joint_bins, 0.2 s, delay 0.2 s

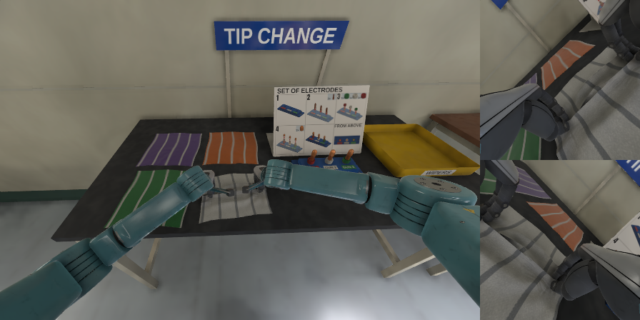R joints 74 25 -90 92 32 -66 73, 559 -73 14, 2 1 -100, 99 11 2, 1, tips 15 39 123, 21 54 125, 4 56 124. L joints 43 20 -51 100 7 -85 57, 538 107 15, 3 0 -100, -99 -11 -3, 0, tips 14 -37 123, 21 -51 125, 4 -53 124. Torso joints 297. Base. Head 0 43. Camera 154 0 538, 73 0 -68, 0 -100 0

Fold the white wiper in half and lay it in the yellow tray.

130 129 129 130 130 126 128 0 130 147 117 127 115 121 128 121 124 131 130 125 130 131 126 131 0 131 109 117 127 141 120 129 135 124 128 128 128 128 128 128
